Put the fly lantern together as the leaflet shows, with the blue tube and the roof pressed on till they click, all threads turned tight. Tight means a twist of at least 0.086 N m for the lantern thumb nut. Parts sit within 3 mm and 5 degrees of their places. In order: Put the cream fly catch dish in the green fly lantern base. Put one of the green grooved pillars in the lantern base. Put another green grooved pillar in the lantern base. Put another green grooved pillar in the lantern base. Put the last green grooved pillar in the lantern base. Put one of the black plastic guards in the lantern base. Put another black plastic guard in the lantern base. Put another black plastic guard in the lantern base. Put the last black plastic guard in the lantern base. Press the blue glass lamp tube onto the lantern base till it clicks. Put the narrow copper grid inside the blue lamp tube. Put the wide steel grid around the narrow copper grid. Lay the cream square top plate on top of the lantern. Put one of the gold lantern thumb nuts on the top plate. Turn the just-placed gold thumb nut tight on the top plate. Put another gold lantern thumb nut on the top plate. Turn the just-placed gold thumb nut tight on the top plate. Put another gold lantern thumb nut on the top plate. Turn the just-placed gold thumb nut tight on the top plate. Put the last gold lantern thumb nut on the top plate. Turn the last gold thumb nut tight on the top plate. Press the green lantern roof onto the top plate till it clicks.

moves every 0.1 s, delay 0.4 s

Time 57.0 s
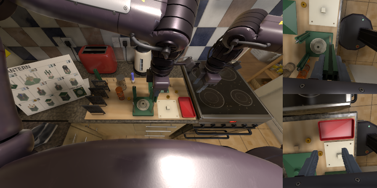C557 R578602330500600499500499400049e620519272 L519586311500600500499500400020e445499298 E500557

L499500498
L498502498501500501500
L497504499
L498504500e503499500
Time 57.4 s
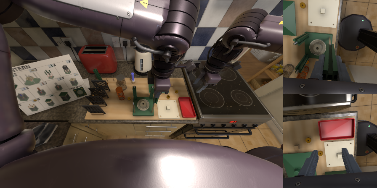C557 R578602330500600499500499400049e620519271 L520587310500600500499500400020e446500299 E500557

L498504499500499500500
L498504498
L499505498
L499505499
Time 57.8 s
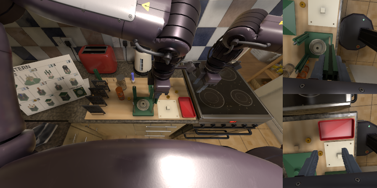C557 R578602330500600499500499400049e620519272 L519589310499600500499500400020e447500299 E500557

L499505499
L499505499
L498505498
L498505498
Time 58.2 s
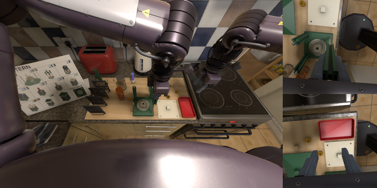C557 R578603330500600499500499400049e620519272 L519591310499600500500500400020e447501299 E500557

L499504499
L499503499
L499503499
hold
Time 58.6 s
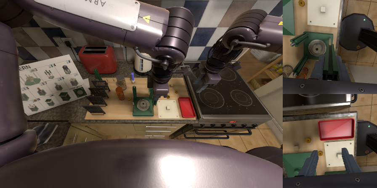C557 R578603330500600499500499400049e620519272 L519594310499600500500500400020e448502300 E500557

hold
hold
hold
hold
